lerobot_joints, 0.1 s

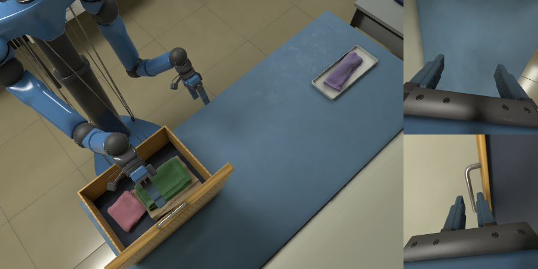R joints -14 55 83 -16 -70 -79, 829 -87 1408, 94 -3 -35, -34 1 -94, 24. L joints 27 1 133 16 -101 69, 472 349 1096, 57 -1 -82, -82 2 -57, 94. Torso joints 786. Base. Camera 1155 -110 2425, -37 23 -90, 65 76 -7
{"right_j1.pos": -14.0, "right_j2.pos": 55.1, "right_j3.pos": 83.2, "right_j4.pos": -15.7, "right_j5.pos": -70.0, "right_j6.pos": -78.9, "right_grip.pos": 25, "left_j1.pos": 27.2, "left_j2.pos": 0.7, "left_j3.pos": 132.8, "left_j4.pos": 16.1, "left_j5.pos": -101.5, "left_j6.pos": 69.1, "left_grip.pos": 100, "t1.pos": 785.6, "forward.pos": 0.0, "left.pos": 0.0, "turn_left.pos": 0.0}

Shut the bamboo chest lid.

{"right_j1.pos": -13.9, "right_j2.pos": 55.5, "right_j3.pos": 81.8, "right_j4.pos": -15.7, "right_j5.pos": -68.9, "right_j6.pos": -78.8, "right_grip.pos": 25, "left_j1.pos": 27.1, "left_j2.pos": 0.8, "left_j3.pos": 132.6, "left_j4.pos": 16.0, "left_j5.pos": -101.4, "left_j6.pos": 69.1, "left_grip.pos": 100, "t1.pos": 785.6, "forward.pos": -0.1, "left.pos": 0.1, "turn_left.pos": 0.0}
